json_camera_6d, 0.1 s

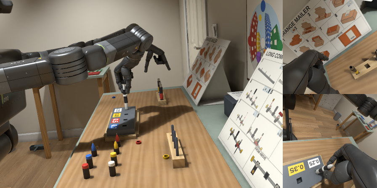R -65 -16 1124, 10 97 24, -66 -12 74, 5, tips 15 32 124, 16 60 126, 6 44 74, -10 40 66, -22 40 59. L 81 -125 1426, 10 97 24, -100 9 2, 71, tips 16 12 123, 16 -104 124, 6 -44 74, -10 -40 66, -22 -39 60. Base. Camera 371, -10 -97 -24
{"right": {"position": [-0.065, -0.016, 1.124], "rotation": [-0.746, 0.230, -0.625, -0.659, -0.117, 0.743], "gripper": 0.005, "thumb": [0.015, 0.032, 0.124], "index": [0.016, 0.060, 0.126], "middle": [0.006, 0.044, 0.074], "ring": [-0.010, 0.040, 0.066], "little": [-0.022, 0.040, 0.059]}, "left": {"position": [0.081, -0.125, 1.426], "rotation": [0.000, 0.244, -0.970, -0.995, 0.093, 0.023], "gripper": 0.071, "thumb": [0.016, 0.012, 0.123], "index": [0.016, -0.104, 0.124], "middle": [0.006, -0.044, 0.074], "ring": [-0.010, -0.040, 0.066], "little": [-0.022, -0.039, 0.060]}, "base": [0.000, 0.000, 0.000]}

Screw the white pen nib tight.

{"right": {"position": [-0.065, -0.015, 1.123], "rotation": [-0.790, 0.220, -0.572, -0.605, -0.133, 0.785], "gripper": 0.000, "thumb": [0.015, 0.034, 0.123], "index": [0.016, 0.055, 0.125], "middle": [0.006, 0.044, 0.074], "ring": [-0.010, 0.040, 0.066], "little": [-0.022, 0.040, 0.059]}, "left": {"position": [0.081, -0.124, 1.426], "rotation": [0.000, 0.245, -0.970, -0.995, 0.092, 0.023], "gripper": 0.071, "thumb": [0.015, 0.012, 0.123], "index": [0.015, -0.105, 0.124], "middle": [0.006, -0.044, 0.074], "ring": [-0.010, -0.040, 0.066], "little": [-0.021, -0.039, 0.059]}, "base": [0.000, 0.000, 0.000]}
